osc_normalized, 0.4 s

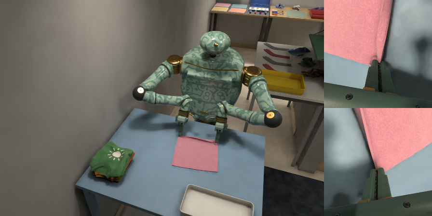R 348 -107 22, 44 0 -90, 90 0 44, 3. L 331 123 22, 43 0 -90, -90 -1 -43, 3. Base. Camera 1433 199 1072, -74 -29 -60, -36 93 -2

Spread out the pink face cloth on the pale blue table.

[0.045, 0.004, 0.021, 0.002, -0.004, 0.001, 0.61, 0.050, -0.003, 0.023, -0.003, -0.002, 0.000, 0.60, 0.000, 0.000, 0.000]
